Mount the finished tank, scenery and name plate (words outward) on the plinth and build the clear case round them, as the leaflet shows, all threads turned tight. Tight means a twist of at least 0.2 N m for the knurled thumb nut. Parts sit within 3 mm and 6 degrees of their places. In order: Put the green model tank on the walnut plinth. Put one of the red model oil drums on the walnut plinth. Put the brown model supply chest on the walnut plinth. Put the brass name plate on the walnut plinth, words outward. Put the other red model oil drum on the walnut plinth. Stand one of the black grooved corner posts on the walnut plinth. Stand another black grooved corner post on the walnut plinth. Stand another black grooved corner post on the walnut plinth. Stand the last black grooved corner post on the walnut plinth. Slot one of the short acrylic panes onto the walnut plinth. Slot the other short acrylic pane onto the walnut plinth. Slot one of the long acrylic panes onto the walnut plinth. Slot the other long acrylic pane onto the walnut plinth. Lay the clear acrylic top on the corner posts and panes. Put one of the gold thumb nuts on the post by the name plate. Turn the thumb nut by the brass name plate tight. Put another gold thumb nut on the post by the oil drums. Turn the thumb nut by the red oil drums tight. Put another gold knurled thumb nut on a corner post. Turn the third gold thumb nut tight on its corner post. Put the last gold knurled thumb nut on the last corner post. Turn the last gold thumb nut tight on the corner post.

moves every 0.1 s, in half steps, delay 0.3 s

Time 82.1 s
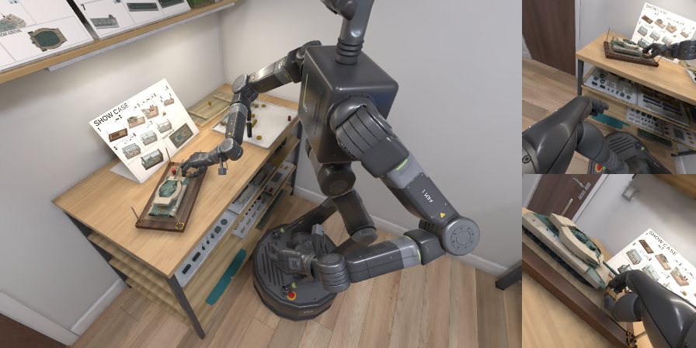C544 R428696440462592506408462497010t519556617i523582626m503580627r490541566l479539559e482633512 L524690356511566575598479504096t515512623i521394624m504394625r487393622l472396602e615639338

R498500502t500503497
hold
Rt500505496
Rt500507496
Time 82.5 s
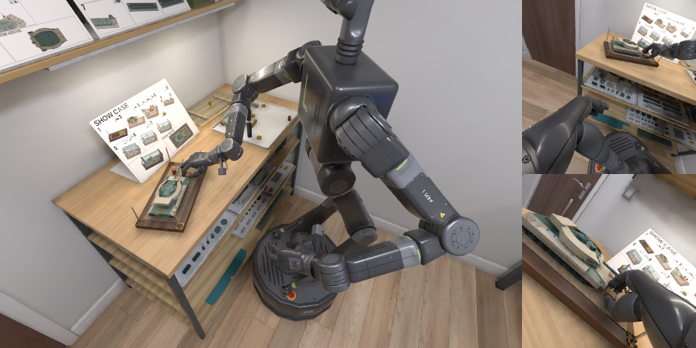C544 R428696440462592506407462497010t519556617i523582626m503580627r490541566l479539559e482633512 L524690356511566575598479504096t515512623i521394624m504394625r487393622l472396602e615639338

R500500500t500509495
R498500498
R500502498
hold
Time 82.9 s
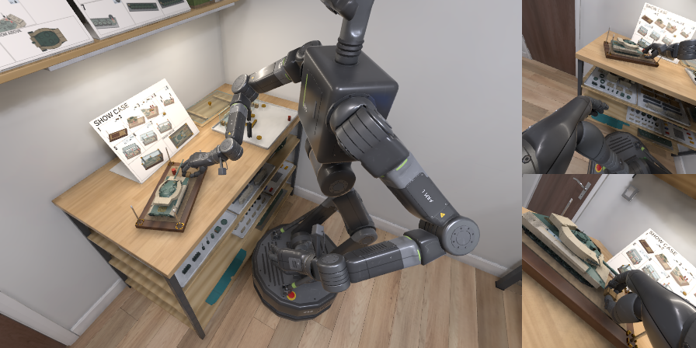C544 R428696440462592506407462497010t519556616i523582626m503580627r490541566l479539559e482633512 L524690356511566575598479504096t515512623i521394624m504394625r487393622l472396602e615639338

R500504502
R501504504
hold
R497504506
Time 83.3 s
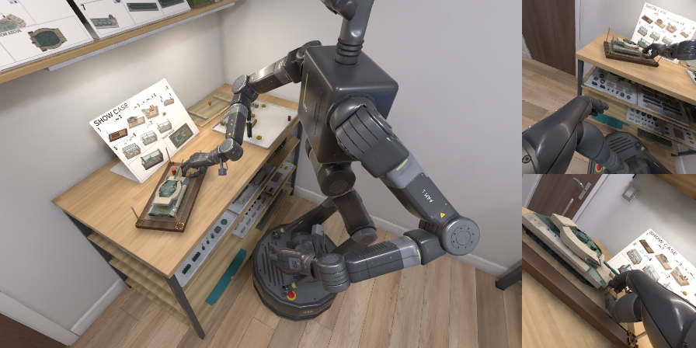C544 R429696440462592506407462497009t518558616i523583626m503581627r490541566l479539559e482634512 L524690356511566575598479504096t515512623i521394624m504394625r487393622l472396602e615639338

Rt501500501
R494502503500500498500t501499502
Rt502499502
R496504499
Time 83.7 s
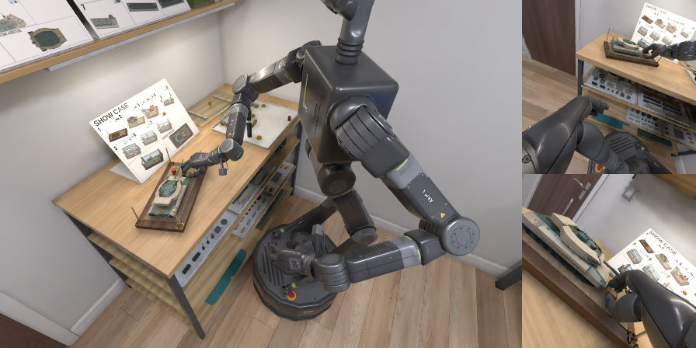C544 R429697440462592505408462497009t519558615i523584626m503581627r490541566l479539559e482634512 L524690356511566575598479504096t515512623i521394624m504394625r487393622l472396602e615639338

R498506498t502502499
R499504496t501502498
R502502498
R500502500
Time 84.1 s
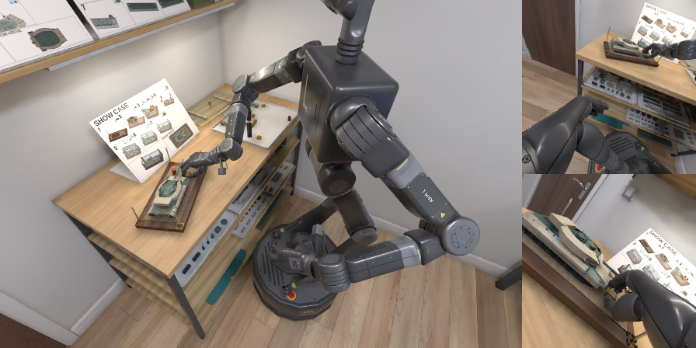C544 R428696440462592505407462497010t519557618i523583626m503580627r490541566l479539559e482634512 L524690356511566575598479504096t515512623i521394624m504394625r487393622l472396602e615639338

hold
R501502504t498503499
Rt497504498
Rt496505497
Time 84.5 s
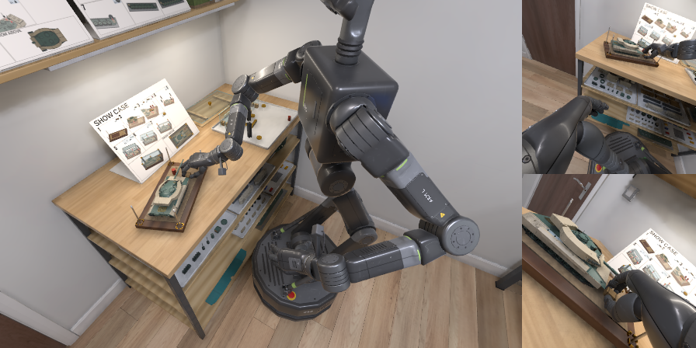C544 R428696440462592505407462497010t520556617i523583626m503580627r490541566l479539559e482634512 L524690356511566575598479504096t515512623i521394624m504394625r487393622l472396602e615639338

R498502502t496506496
R498498502t497507496
R498494502t499507496
R498492502
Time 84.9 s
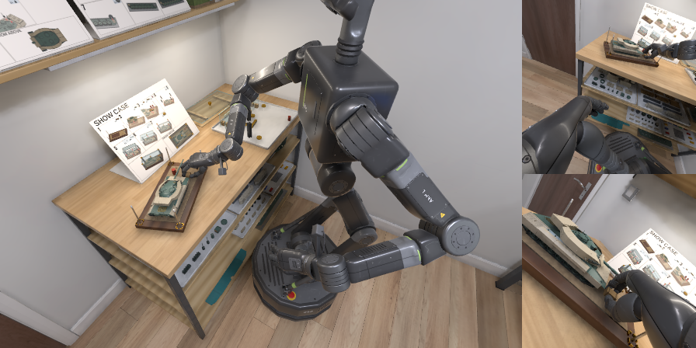C544 R429696440462593505407463497009t518557616i523583626m503581627r490541566l479539559e482634512 L524690356511566575598479504096t515512623i521394624m504394625r487393622l472396602e615639338

R496492501
hold
R498498500
hold
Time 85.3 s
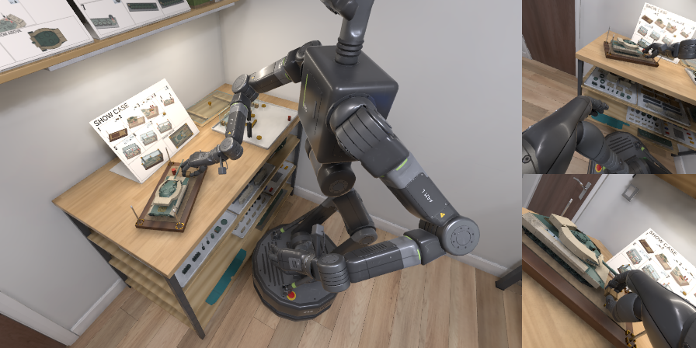C544 R429696440463593506407463497009t516558616i523583626m503582628r490541566l479539559e482634512 L524690356511566575598479504096t515512623i521394624m504394625r487393622l472396602e615639338

hold
R498500498498506500500
R497500492494514503500
R499500490494514503500
hold
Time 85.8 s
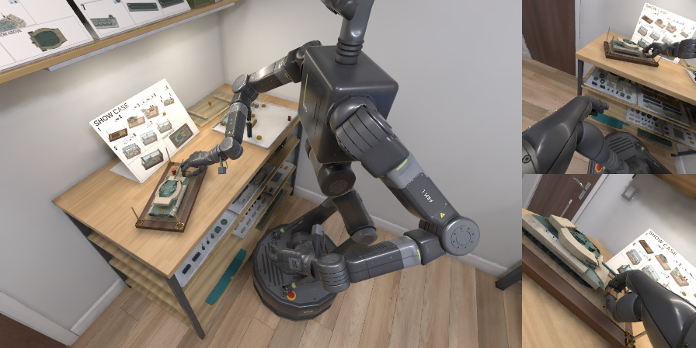C544 R428695440463593506407463497009t516558616i523583626m503582628r490541566l479539559e482633512 L524690356511566575598479504096t515512623i521394624m504394625r487393622l472396602e615639338

R498500500
hold
hold
hold
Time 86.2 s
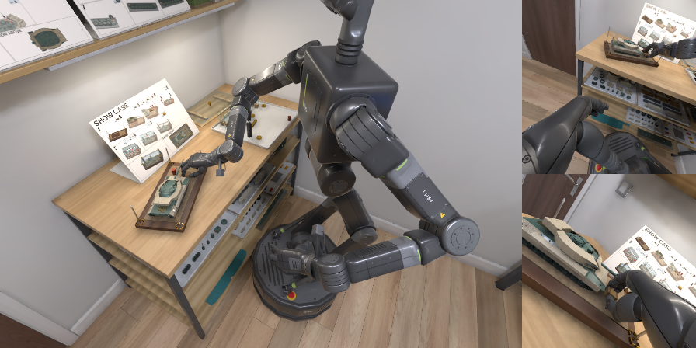C544 R428695439462592506408461505009t516558616i523583626m503582628r490541566l479539559e482636509 L524690356511566575598479504096t515512623i521394624m504394625r487393622l472396602e615639338

R498504502
R498506502
R498508502
R498508500
R498508500
R498500500
